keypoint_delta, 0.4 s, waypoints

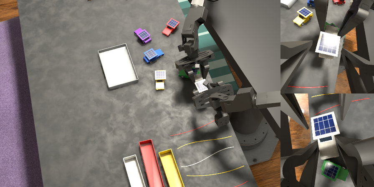R 173 1292 786, 20 83 -52, -93 0 -37, 34. L 187 1279 740, -25 68 69, 93 -3 36, 66. Camera 2202, -4 87 49, 100 5 0

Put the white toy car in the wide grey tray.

R484504508496499498505500503 L566444445435477512461484468
